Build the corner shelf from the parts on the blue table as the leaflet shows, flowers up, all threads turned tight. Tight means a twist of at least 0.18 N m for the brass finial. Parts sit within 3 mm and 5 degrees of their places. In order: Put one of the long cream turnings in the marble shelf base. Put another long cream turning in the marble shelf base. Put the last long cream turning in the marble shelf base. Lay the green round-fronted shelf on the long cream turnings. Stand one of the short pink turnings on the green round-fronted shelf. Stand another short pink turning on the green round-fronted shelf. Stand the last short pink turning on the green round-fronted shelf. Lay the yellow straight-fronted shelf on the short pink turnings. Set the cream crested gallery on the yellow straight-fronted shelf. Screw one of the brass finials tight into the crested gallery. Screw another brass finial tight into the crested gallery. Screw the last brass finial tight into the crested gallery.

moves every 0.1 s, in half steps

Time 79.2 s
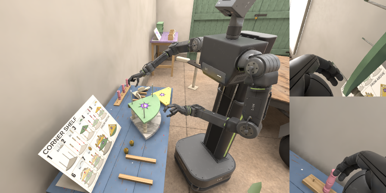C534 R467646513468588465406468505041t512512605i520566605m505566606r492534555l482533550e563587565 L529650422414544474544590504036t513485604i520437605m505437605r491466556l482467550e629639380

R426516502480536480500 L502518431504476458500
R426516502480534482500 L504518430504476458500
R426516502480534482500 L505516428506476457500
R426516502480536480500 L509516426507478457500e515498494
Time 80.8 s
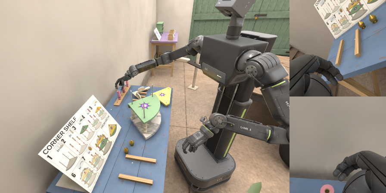C534 R438653514472585455415500552041t512512605i520566605m505566606r492534555l482533550e541601542 L550657361486598486593518532036t513485604i520437605m505437605r491466556l482467550e650619350

L539446381514526520500
L529440393507528530500
L517438406501528536500
L512438417496526540500
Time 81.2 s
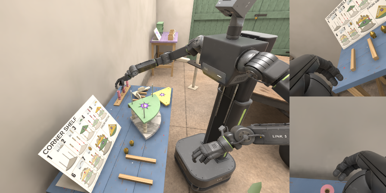C534 R438653514472585455415500552041t512512605i520566605m505566606r492534555l482533550e541601542 L555648342470595496594530518036t513485604i520437605m505437605r491466556l482467550e662594337

L510446428493522539500
L508456442493518533500
L507470457494512524500
hold
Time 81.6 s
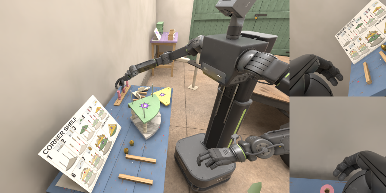C534 R438653514472585455415500552041t512512605i520566605m505566606r492534555l482533550e541601542 L555639332451587498587549505036t513485604i520437605m505437605r491466556l482467550e666586336

hold
L503498497
hold
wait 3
R501498502 L501500502
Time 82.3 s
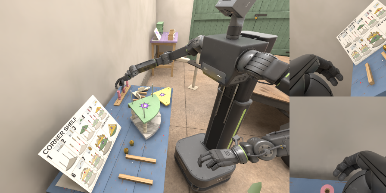C534 R438653514472585455415500552041t512512605i520566605m505566606r492534555l482533550e541601542 L555639331450586497586550505036t513485604i520437605m505437605r491466556l482467550e667586336

R501500504
hold
L503500501
R501498502
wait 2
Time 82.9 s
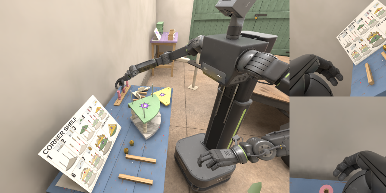C534 R438653514472585455415500552041t512512605i520566605m505566606r492534555l482533550e541601542 L555639331450586497586550505036t513485604i520437605m505437605r491466556l482467550e667586336

R501510497
R498524494
R497538491
R496544489
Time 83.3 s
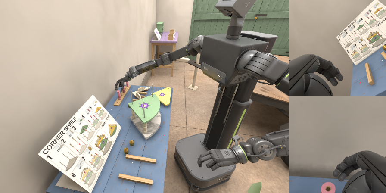C534 R437656514472585455415500552041t512512605i520566605m505566606r492534555l482533550e541603540 L555639331450586497586550505036t513485604i520437605m505437605r491466556l482467550e667586336

R496542489
R497536491
R500522494
R501510497
